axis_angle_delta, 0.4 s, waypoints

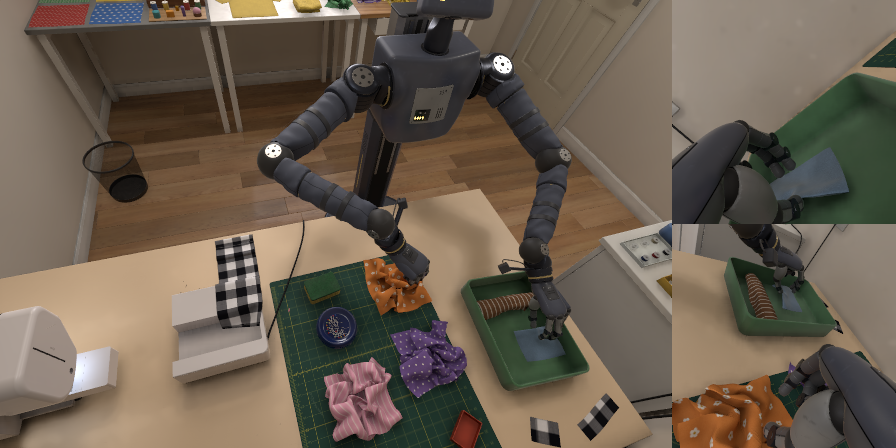R 536 -191 863, -3 12 -99, 73 68 6, 18, tips 15 23 124, 15 70 125, 7 43 74, -10 40 66, -22 40 60. L 766 124 799, 44 -1 -90, -89 8 -44, 26, tips 15 -26 124, 24 -67 125, 6 -68 126, -10 -40 66, -21 -39 60. Base. Camera 874 -573 1677, -54 23 -81, 28 96 8

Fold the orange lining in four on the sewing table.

right rotation: 0.58 0.01 -0.82 0.1; gripper: 1.8; thumb: 0.0 -0.1 0.0; index: 0.0 0.0 0.0; middle: 0.0 0.0 0.0; ring: 0.0 0.0 0.0; little: 0.0 0.0 0.0
left position: -5.0 0.4 7.3; rotation: 0.03 1.00 0.01 16.2; gripper: 2.6; thumb: 0.0 0.0 0.0; index: 0.0 0.0 0.0; middle: -0.1 -0.1 -0.1; ring: 0.0 0.0 0.0; little: 0.1 0.0 -0.1
base: 0.0 0.0 0.0
